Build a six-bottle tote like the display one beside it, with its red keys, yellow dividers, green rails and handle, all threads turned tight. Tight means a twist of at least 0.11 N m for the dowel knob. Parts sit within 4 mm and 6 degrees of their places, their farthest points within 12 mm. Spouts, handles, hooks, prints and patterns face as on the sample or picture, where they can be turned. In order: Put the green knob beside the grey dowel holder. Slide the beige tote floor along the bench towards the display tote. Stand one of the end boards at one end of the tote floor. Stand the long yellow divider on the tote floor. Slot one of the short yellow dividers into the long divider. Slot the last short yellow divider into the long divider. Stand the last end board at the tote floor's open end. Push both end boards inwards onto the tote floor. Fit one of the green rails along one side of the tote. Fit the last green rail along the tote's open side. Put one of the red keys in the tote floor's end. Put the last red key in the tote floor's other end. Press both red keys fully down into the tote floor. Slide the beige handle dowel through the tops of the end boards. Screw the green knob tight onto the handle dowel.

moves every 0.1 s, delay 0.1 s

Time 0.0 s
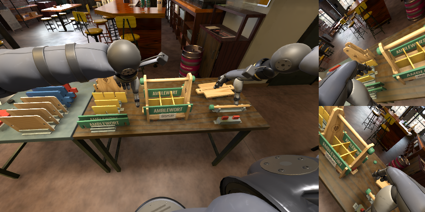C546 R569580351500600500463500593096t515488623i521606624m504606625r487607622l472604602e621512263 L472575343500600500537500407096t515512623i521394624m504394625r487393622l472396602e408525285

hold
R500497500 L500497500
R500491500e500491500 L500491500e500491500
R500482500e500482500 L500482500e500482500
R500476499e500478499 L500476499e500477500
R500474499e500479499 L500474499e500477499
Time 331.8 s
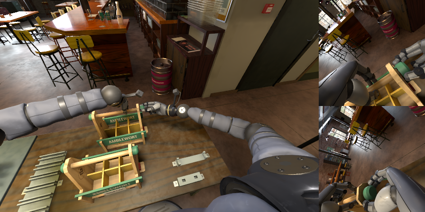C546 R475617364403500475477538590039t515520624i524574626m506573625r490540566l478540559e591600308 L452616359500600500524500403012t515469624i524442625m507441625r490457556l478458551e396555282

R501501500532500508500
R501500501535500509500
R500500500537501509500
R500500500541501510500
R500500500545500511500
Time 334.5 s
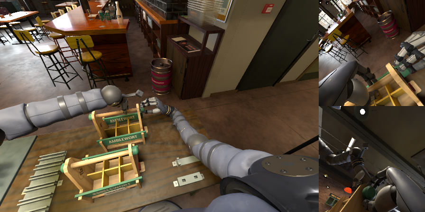C546 R475617365403500476499400504030t515522625i524567626m506566626r490540566l478540559e538614309 L452616359500600500524500403012t515469624i524442625m507441625r490457556l478458551e396555283

R500500500493500498500t501515496i499493498m500494497
R500500500475500494500t501513497r500500497l501500497e512524470
R500500500459500490500t501513497i499492498m500493498r500500497
R501499499451500488500l500500498
R501499499448501487500r500500497l500500498
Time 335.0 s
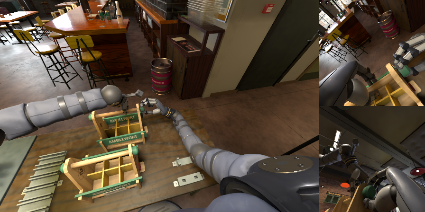C546 R475618365403501475490407536027t515525624i524568625m506567625r490540562l479540556e542622298 L452616359500600500524500403012t515469624i524442625m507441625r490457556l478458551e397555282

R501500500447501487500e543514465
R501500501449501488500r500500497l500501498e562499487
R501500500454501489500e568485507
R501500500459501490500t502514497r500501498l500501498
R500500500463501491500e560459537
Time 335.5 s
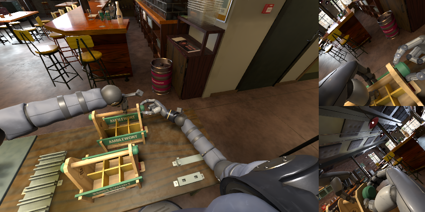C546 R475617365403500475476477594027t515525624i524567625m506567625r491540558l479541553e568625286 L452616359500600500524500403012t515469624i524442625m507441625r490457556l478458551e397555283

R499499500468500492500
R500500500470500493500r499501499l500501499 Lt502481494m499508496
R500500500471500493500
R500500500470500492500t502510498i499495499m500495499r499501499l500501499
R501501500469500492500r500501499
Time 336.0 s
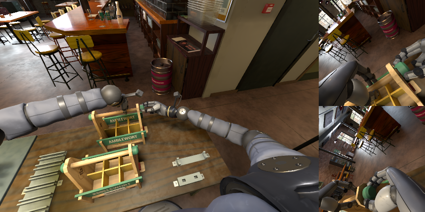C546 R475617364403500476477537590027t514525624i524567625m506567625r490541557l478542552e591599308 L452616359500600500524500403012t515469624i524442625m506441625r490457556l478458551e396555282

R502501501468500492500t503510498r500502499
R501501500465500491500i499494499m500495498e495467521
R500500500457500489500t502512498
R500500501450500487500t502513497i499493498m500494497
R500500501447500487500t502515496i499493498
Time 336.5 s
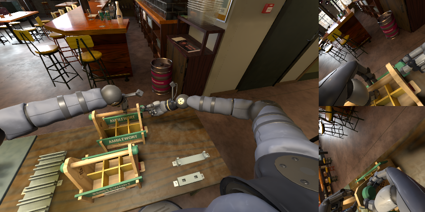C546 R475617365403500477488586549028t515524625i524567626m506567626r490543556l478542551e591577323 L452616359500600500524500403012t516469624i524441625m506441625r490457556l478458551e396555283

R500500500447499487500
R500500500447499487500m500494498
R500500500447500487500e457500517
R500500500447500488500
R500499500448500488500e448517508
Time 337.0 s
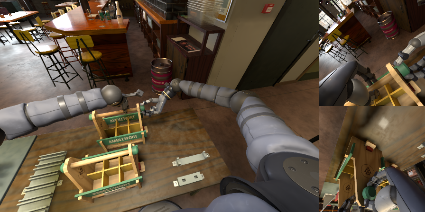C546 R475618365403501477511589456027t514525624i524567625m506567625r490543556l478542551e575574332 L452616359500600500524500403012t516469624i524441626m506441625r490457556l478458551e397555283

R500500499451500489500
R500500499456500491500t504514497i499492498
R501500499471500495500
hold
Lt500482494
